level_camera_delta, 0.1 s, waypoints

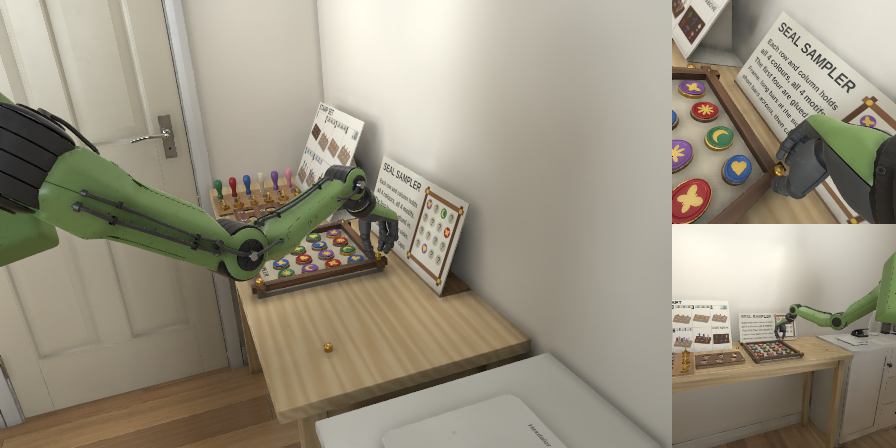R 61 508 1043, 0 100 0, 72 0 70, 25, tips 15 27 124, 24 66 126, 6 67 125, -10 40 66. Base. Camera 561, -3 39 92, 100 7 0

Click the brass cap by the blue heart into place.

R501491499500501500500t500500500i500500500m500500500r500500500 B500500500
